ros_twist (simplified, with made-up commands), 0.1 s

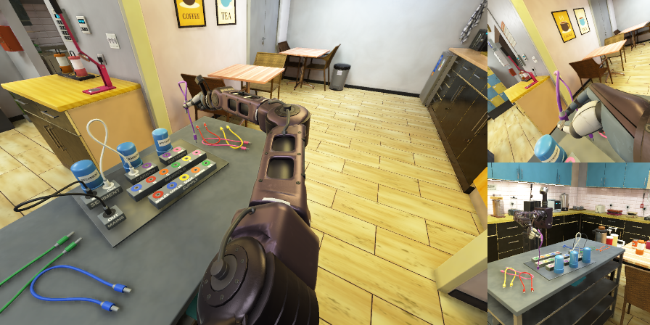R 416 -736 241, 90 7 -43, 8 -100 0, 3, tips 14 29 105, 13 50 106, 6 38 52, -8 36 47, -19 35 43. Base. Head -78 37. Camera 67 -89 506, 16 -78 -60, -98 -20 0

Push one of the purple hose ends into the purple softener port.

twist: {linear: {x: 0.070, y: 0.035, z: -0.165}, angular: {x: 0.00, y: 0.00, z: 0.00}}
gripper: {position: 0.001}
thumb: {thumb_x: 0.000, thumb_y: 0.000, thumb_z: 0.000}
index: {index_x: 0.000, index_y: 0.000, index_z: 0.000}
middle: {middle_x: 0.000, middle_y: 0.000, middle_z: 0.000}
ring: {ring_x: 0.000, ring_y: 0.000, ring_z: 0.000}
little: {little_x: 0.000, little_y: 0.000, little_z: 0.000}
cmd_vel: {linear: {x: 0.000, y: 0.000}, angular: {z: 0.00}}
head: {pan: 0.00, tilt: 0.00}
